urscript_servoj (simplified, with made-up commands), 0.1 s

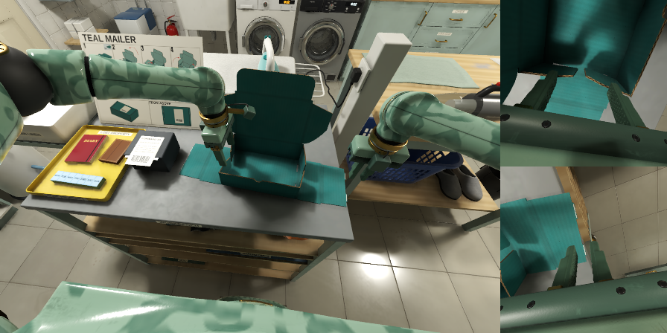R joints 77 50 -82 102 110 -103 89, 470 -252 75, 0 1 -100, -9 -100 -1, 20. L joints 98 28 -111 88 118 -76 -17, 510 120 79, 1 -12 -99, -99 10 -2, 73. Torso joints 358. Base. Head 6 53. Camera 130 8 526, 60 7 -80, 11 -99 0
right: servoj([1.3451, 0.8680, -1.4299, 1.7727, 1.9139, -1.8038, 1.5533])
right: rq_move(209)
left: servoj([1.7178, 0.4912, -1.9311, 1.5425, 2.0535, -1.3271, -0.2911])
left: rq_move(87)
set_torso([0.358])
set_base([0.000, 0.000, 0.0000])
set_head([0.1120, 0.9300])

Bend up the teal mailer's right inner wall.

right: servoj([1.3175, 0.9017, -1.4129, 1.7313, 1.8916, -1.7766, 1.4634])
left: servoj([1.6970, 0.4796, -1.9341, 1.5106, 2.0583, -1.3271, -0.3099])
left: rq_move(85)
set_base([0.000, 0.000, 0.0001])
